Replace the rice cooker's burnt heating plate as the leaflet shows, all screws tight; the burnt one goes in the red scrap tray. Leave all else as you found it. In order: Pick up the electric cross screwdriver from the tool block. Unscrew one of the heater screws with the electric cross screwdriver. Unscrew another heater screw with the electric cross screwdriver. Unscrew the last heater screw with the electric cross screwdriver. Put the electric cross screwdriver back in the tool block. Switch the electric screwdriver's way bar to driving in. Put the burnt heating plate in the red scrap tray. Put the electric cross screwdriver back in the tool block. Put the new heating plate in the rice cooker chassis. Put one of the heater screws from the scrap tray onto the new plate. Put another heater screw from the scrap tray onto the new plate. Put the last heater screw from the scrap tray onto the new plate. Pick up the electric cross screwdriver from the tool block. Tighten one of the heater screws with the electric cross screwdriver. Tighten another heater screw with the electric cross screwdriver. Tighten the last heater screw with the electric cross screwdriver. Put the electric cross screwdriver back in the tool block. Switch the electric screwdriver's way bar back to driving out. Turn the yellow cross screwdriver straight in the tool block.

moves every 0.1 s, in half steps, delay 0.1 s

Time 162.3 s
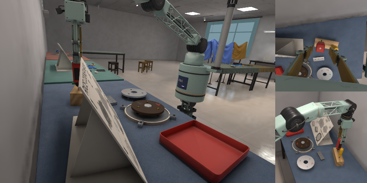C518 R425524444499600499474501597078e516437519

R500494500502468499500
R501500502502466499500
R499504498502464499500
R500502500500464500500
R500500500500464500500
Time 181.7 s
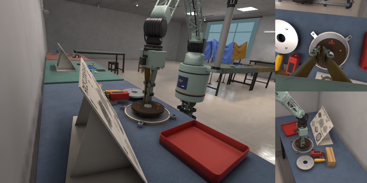C518 R517569436500600500545500411007e563399505

hold
hold
R500500500
hold
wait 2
R501486497498512501503
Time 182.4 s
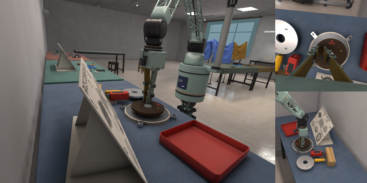C518 R517569436500600500545500411021e562400504

R500474496496526502523
R501478493495544503500
R500492487492560502537
R500498487490566503500
R498496487489568501527
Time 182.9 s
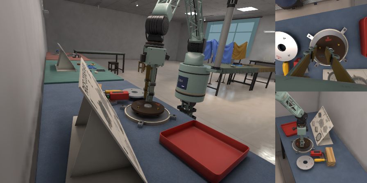C518 R518566434498600496514497401048e564396506

R500498487488568499500
R500500487488566499523
R501500488488566499500
R500500487487566497523
R500500487487566496500
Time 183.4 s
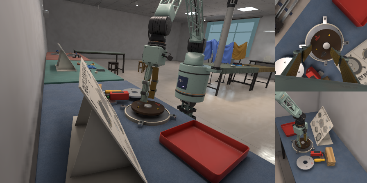C518 R517565431493599489450487414091e566394507

R500498487485566497523
R500498487484566495500
R501498488485566492523
R500498487485564492500
R500498487482564491523
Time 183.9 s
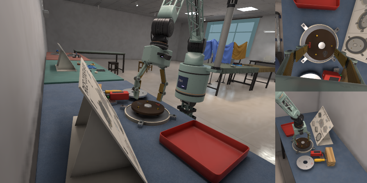C518 R517565427488598482408482465132e567392508

R501498488481564489500
R501500488483564489522
R500500487483562489500
R501500488483558489513
R500500491486546489500
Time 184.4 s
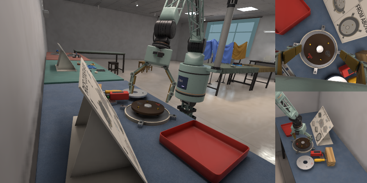C518 R517565424484595474404492528169e569391508

R499500494490530494500
R498500496495514498500
hold
hold
hold
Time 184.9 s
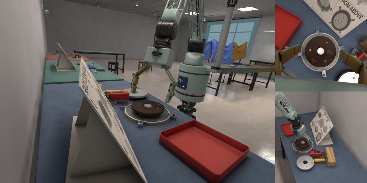C518 R517565422482594471415500552176e570391508

hold
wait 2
R500518500
R500536500
R500546500
R501544502
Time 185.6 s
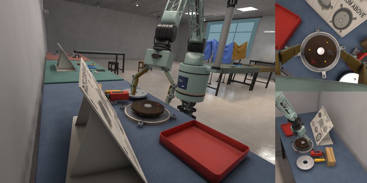C518 R517569422482594471414500552176e568394506

R501540502
R500530500
R501514502
hold
hold
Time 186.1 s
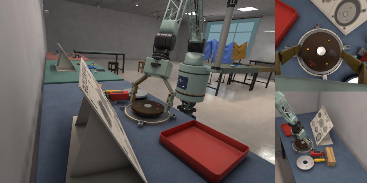C518 R517578422482594471414500552176e566399502

R500498500500500500472
hold
hold
hold
hold
